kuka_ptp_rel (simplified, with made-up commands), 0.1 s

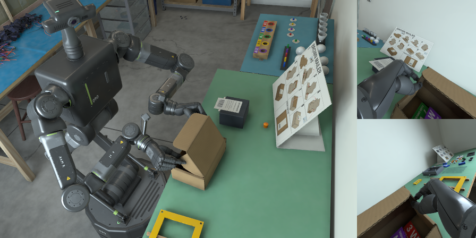R joints 40 31 -68 126 -33 -94 139, 494 -101 935, 83 37 -41, 49 -84 24, 0, tips 17 40 124, 16 55 126, 6 45 63, -10 43 55, -22 42 51. L joints 55 35 -83 126 -25 -100 151, 495 104 935, 83 -37 -41, -49 -84 -24, 0, tips 18 -40 124, 17 -55 127, 6 -45 63, -10 -43 56, -22 -42 51. Torso joints 261. Base. Camera 860 -673 1825, -38 60 -70, 89 46 -9

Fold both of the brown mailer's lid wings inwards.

R: PTP_REL {A1 -1.40, A2 0.79, A3 -1.69, A4 -1.60, A5 -5.20, A6 1.72, A7 3.65}
L: PTP_REL {A1 -2.91, A2 0.30, A3 -0.28, A4 -1.78, A5 -6.31, A6 1.97, A7 1.64}
